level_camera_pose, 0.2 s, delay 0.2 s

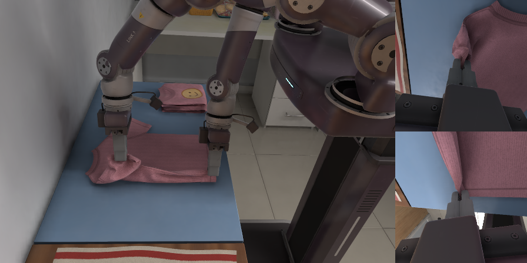R 83 570 586, -2 94 -34, -5 33 94, 4. L -152 518 570, 2 97 -24, -8 24 97, 5. Base. Camera 1391, 4 60 80, 100 -7 0
R521642396498594466495533594004 L462630393502597476492524597005 B500500500

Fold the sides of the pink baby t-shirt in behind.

R521643401498590456495544590000 L462631405495595469517532593006
